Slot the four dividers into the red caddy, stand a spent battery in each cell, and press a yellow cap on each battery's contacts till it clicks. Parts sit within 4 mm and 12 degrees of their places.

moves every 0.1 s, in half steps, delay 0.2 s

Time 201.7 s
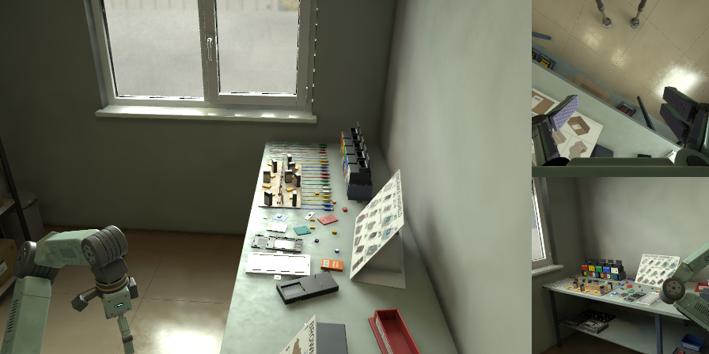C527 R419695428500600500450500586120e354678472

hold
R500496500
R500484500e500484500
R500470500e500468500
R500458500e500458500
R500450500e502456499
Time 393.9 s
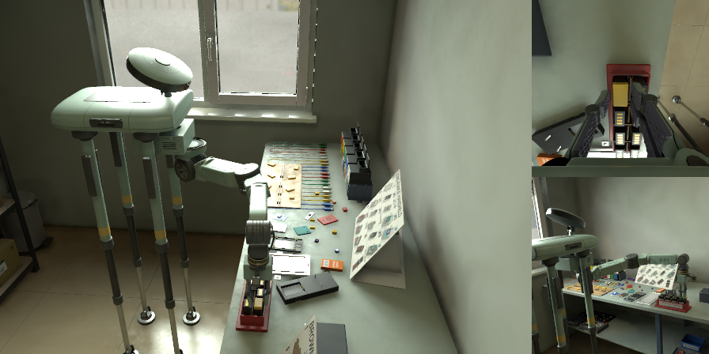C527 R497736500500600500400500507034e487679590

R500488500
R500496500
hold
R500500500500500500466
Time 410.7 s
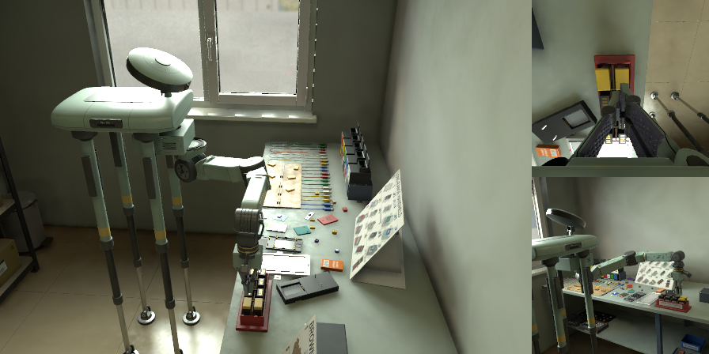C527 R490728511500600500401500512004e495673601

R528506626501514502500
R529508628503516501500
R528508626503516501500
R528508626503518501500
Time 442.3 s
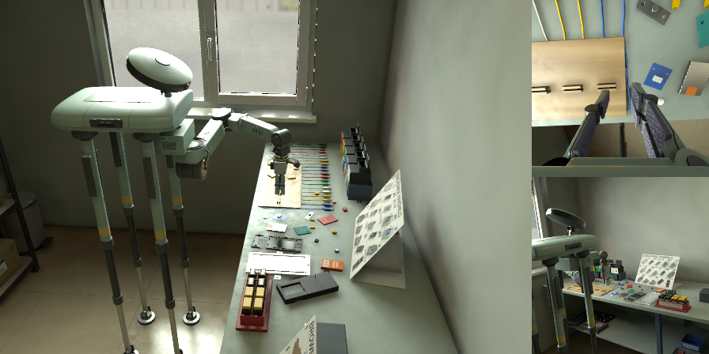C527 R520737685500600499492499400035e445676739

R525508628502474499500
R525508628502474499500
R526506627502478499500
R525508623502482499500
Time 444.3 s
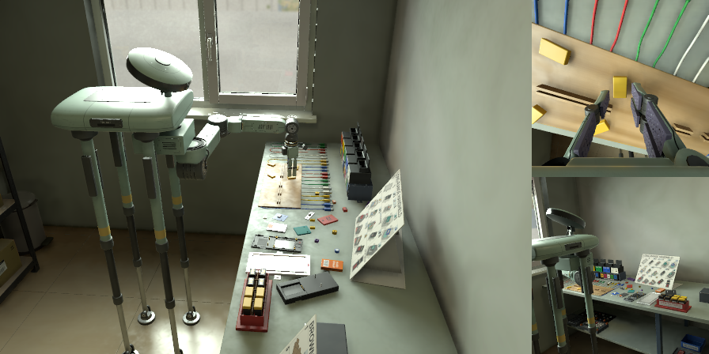C527 R535749746500600500525500403035e445686741

hold
R500502500
hold
R500500500500500500486
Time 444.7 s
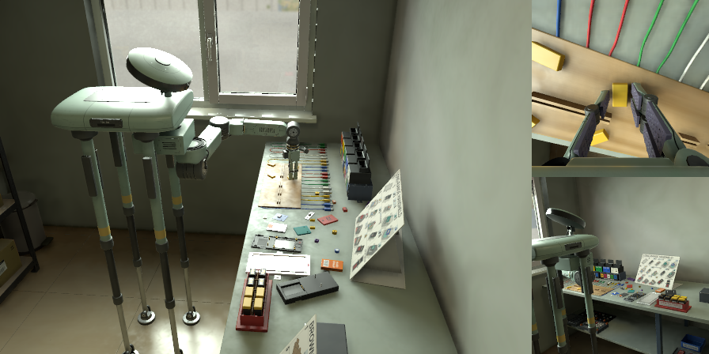C527 R535753746500600500525500403035e445687741

hold
hold
hold
hold
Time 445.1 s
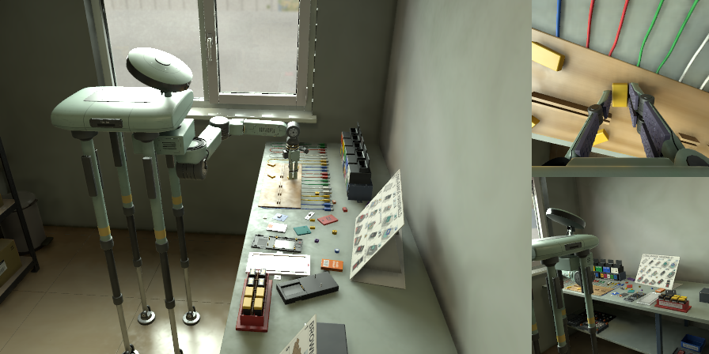C527 R535753746500600500525500403024e445687741

hold
R500500500500500500496
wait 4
R500480500
R499460496500502500500
R495440470500508500500
R488436438500514500500
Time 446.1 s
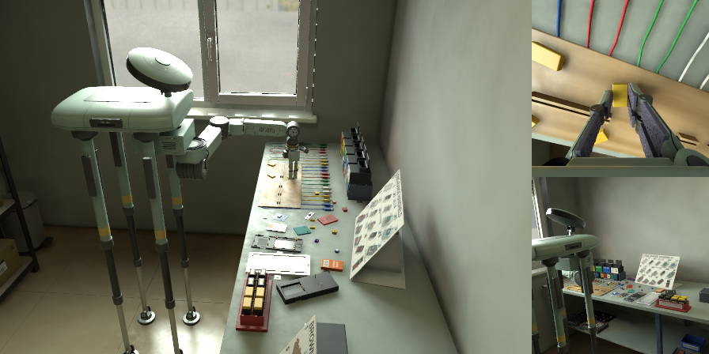C527 R535750746500600500524500403024e445685740

R483452403501520502500
R478474380501526502500
R477488371498528501500e497492499
R478488367498530501500e507494497
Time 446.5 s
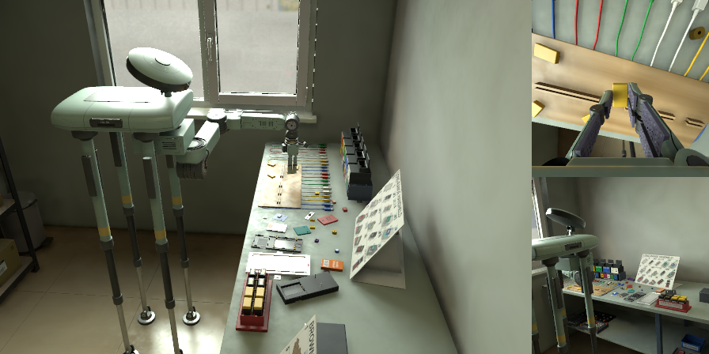C527 R532738727500600501510501401024e443678740

R478490369498532501500e521494494
R478490369499536503500e531494492
R478490367498538501500e540490486
R477490365498538501500e547490484
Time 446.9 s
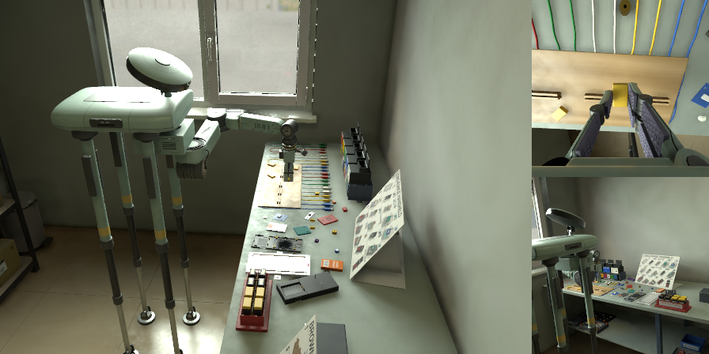C527 R528736703500600501490501401024e446677739

R476490368498538501500
R477490370498540501500
R479490371498540501500
R478490367498542501500
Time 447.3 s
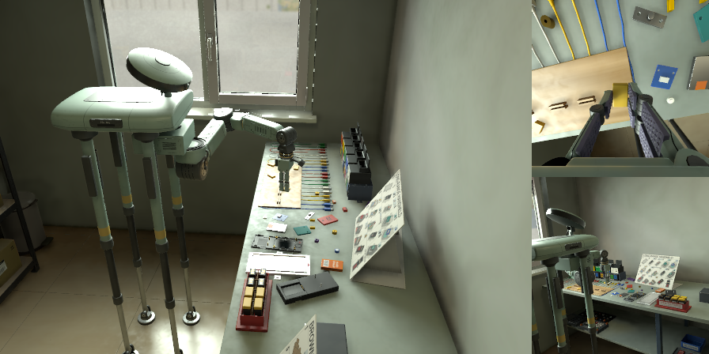C527 R523734675500600501462501407024e458674734

R478490369498542501500
R478488369498542501500
R479488371498540501500
R477490371498540501500
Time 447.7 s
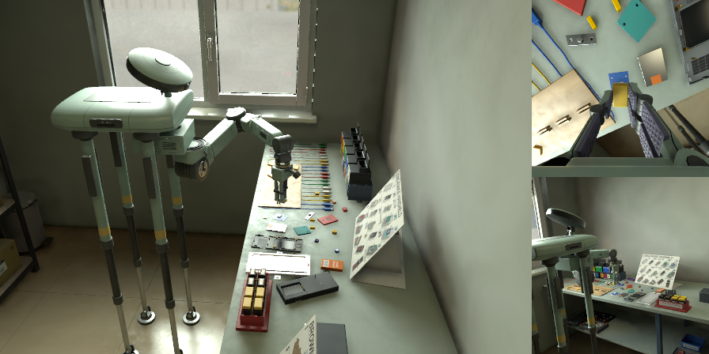C527 R518732646500600501436501424024e476671723

R476490368498542501500
R478490367498540501500
R479490371498538501500e574500393
R478488369498538501500
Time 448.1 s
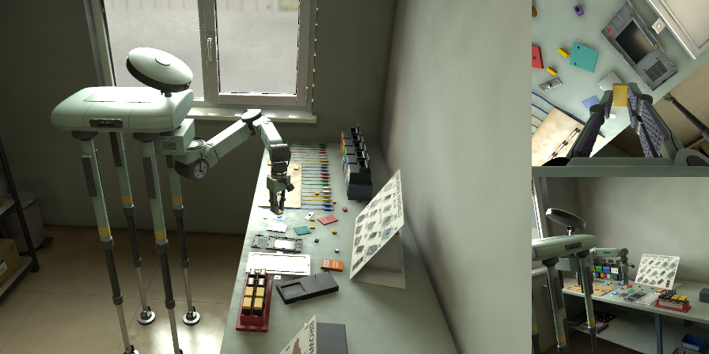C527 R513729618500600501416500446024e494668703

R478490373499536498500
R477490371499536498500
R478492367497534499500
R480494373497530499500
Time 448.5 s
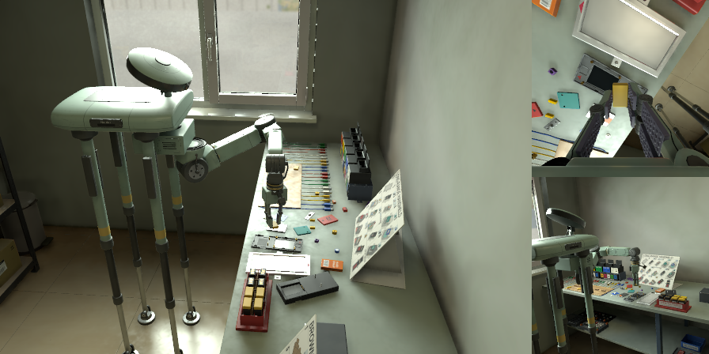C527 R508727590500600501404500472024e507667676

R478496369497530499500
R479498371498528501500
R481500374498524501500
R480502379497520499500
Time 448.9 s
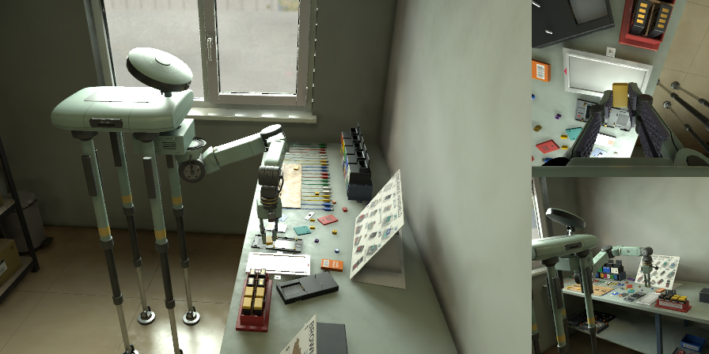C527 R504726562500600501400500495024e510668648

R484504399497512499500
R489508423499506498500
R496514452
R500518478
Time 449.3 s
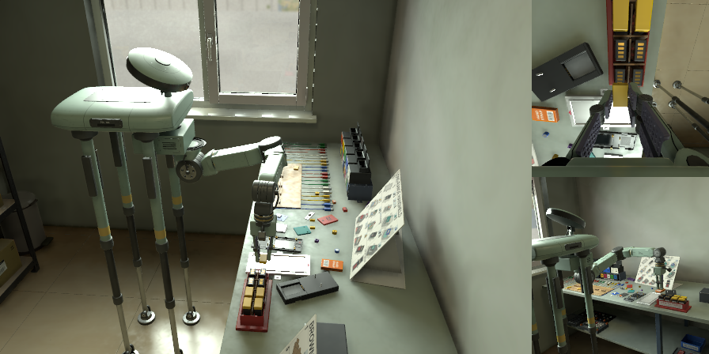C527 R499726538499600501400499508024e507670626

R502512495
hold
hold
hold
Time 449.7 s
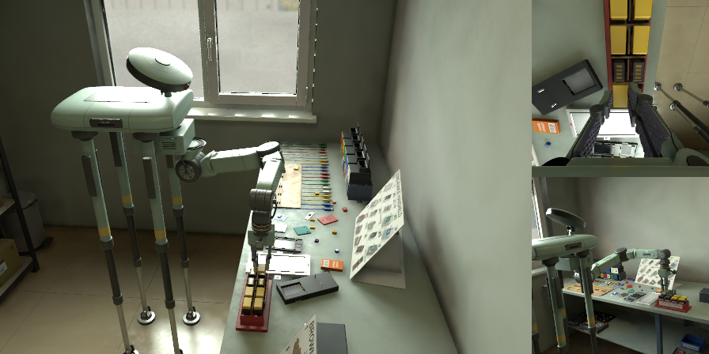C527 R499729533500600501400500509024e506672623

hold
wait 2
R500504489
R498506479
R497508471500498500500
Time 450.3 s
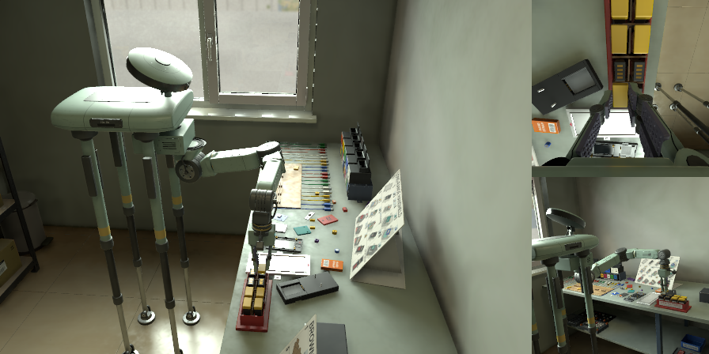C527 R499729533500600500400500508024e506672622

R498510467
R500514472
R499514481
R500514489
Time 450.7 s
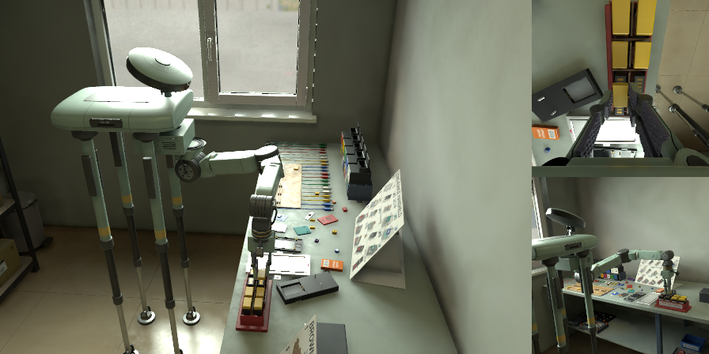C527 R499732526500600501400500507024e504674616

R499514496
R500512500
R501510502
R501508502
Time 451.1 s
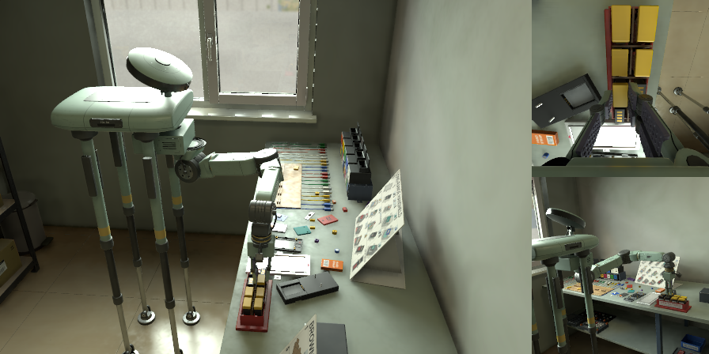C527 R498735525500600500400500507024e504675615

R500506500
hold
hold
R500500500
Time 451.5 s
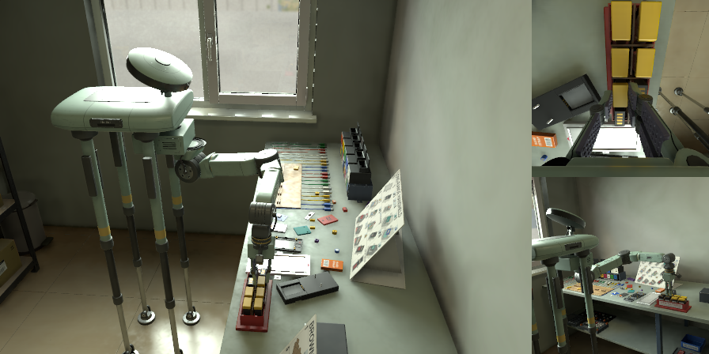C527 R498736525500600500400500507024e504676615

hold
R500500500500500500510
hold
hold
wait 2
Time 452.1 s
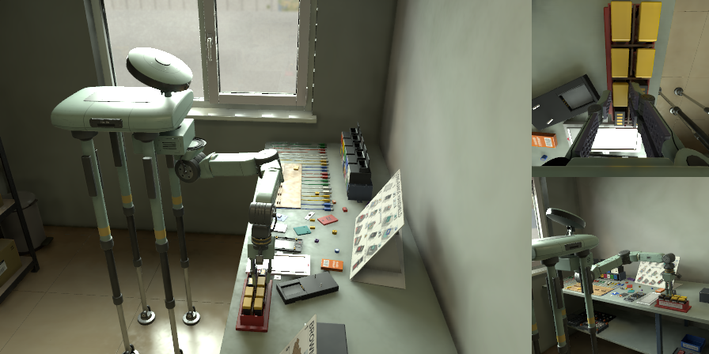C527 R498736525500600500400500507034e504676615

R500490500
R500482500
R500484500
R500492500
